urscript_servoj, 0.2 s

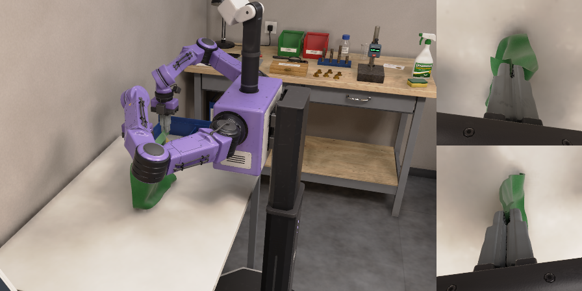R joints 112 24 85 112 -38 -104 29, 375 -3 380, 0 0 -100, -100 0 0, 5. L joints 104 70 91 131 -34 -121 14, 372 230 380, -1 0 -100, 100 0 -1, 3. Torso joints 744. Base. Camera -303 1505 1159, 26 -85 -46, -95 -30 2
servoj([1.9493, 0.4111, 1.4760, 1.9565, -0.6559, -1.8155, 0.5105]) # right
rq_move(240) # right
servoj([1.8223, 1.2219, 1.5944, 2.2869, -0.5978, -2.1198, 0.2430]) # left
rq_move(248) # left
set_torso([0.744])
set_base([0.000, 0.000, 0.0000])

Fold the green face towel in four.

servoj([1.8499, 0.3988, 1.4392, 1.8813, -0.8089, -1.7775, 0.4337]) # right
rq_move(236) # right
servoj([1.7021, 1.1712, 1.5837, 2.1992, -0.8046, -2.0066, 0.1278]) # left
rq_move(255) # left
set_base([0.000, 0.000, 0.0001])
